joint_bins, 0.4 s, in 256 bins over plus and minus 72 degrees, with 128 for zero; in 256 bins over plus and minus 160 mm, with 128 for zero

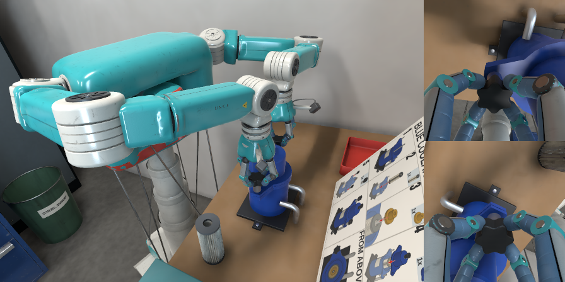R joints 98 22 -83 85 98 -81 -97, 427 20 181, -1 0 -100, -100 2 1, 31, tips 0 -22 122, 22 0 122, 0 22 122, -22 0 122. L joints 68 54 -56 122 -94 99 60, 376 189 182, -1 0 -100, 94 -33 0, 31, tips 0 22 123, 22 0 122, 0 -22 123, -23 0 123. Torso joints 426. Base. Camera 713 -342 596, -64 54 -54, 69 71 -12

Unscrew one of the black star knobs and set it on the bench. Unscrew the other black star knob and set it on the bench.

125 127 131 128 125 125 43 33 128 124 131 135 128 133 128 134 132 123 128 133 127 127 129 128 127 129 216 32 128 128 127 128 128 128 128 128 127 129 128 128 130 128 128 128
